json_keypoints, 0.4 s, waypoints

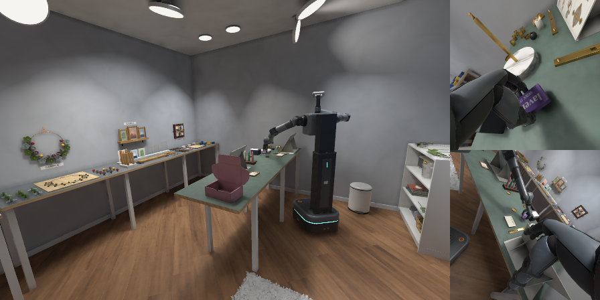R 480 -172 387, 3 1 -100, 8 100 1, 96, tips 16 -13 122, 29 106 123, 6 107 124, -18 107 121. L 560 426 46, 2 1 -100, -98 19 -2, 43, tips 17 -16 123, 26 -76 124, 6 -75 124, -15 -75 121. Base. Camera -1975 1324 649, 97 -12 -20, -13 -99 -4
{"right": {"points": [475.9, -172.8, 507.3, 475.1, -229.5, 386.6, 484.9, -113.9, 388.0], "thumb": [16.5, -12.5, 121.9], "index": [29.1, 106.1, 123.5], "middle": [5.6, 107.1, 124.5], "ring": [-18.0, 106.8, 120.8]}, "left": {"points": [558.1, 424.9, 166.0, 529.2, 432.1, 45.5, 591.4, 419.8, 46.5], "thumb": [16.6, -15.7, 123.3], "index": [26.2, -75.8, 124.4], "middle": [5.6, -75.4, 124.3], "ring": [-15.1, -74.8, 121.3]}, "base": [0.0, 0.0, 0.000]}

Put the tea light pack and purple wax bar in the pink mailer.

{"right": {"points": [475.6, -173.0, 507.3, 475.1, -229.7, 386.6, 484.8, -114.1, 388.1], "thumb": [16.5, -12.7, 121.9], "index": [29.6, 106.0, 123.6], "middle": [5.6, 106.5, 124.3], "ring": [-18.4, 106.6, 120.5]}, "left": {"points": [559.5, 424.7, 309.5, 537.6, 430.5, 189.2, 585.3, 421.0, 189.9], "thumb": [17.8, -28.8, 121.6], "index": [25.2, -69.1, 123.5], "middle": [5.6, -70.5, 123.3], "ring": [-15.0, -72.0, 120.4]}}
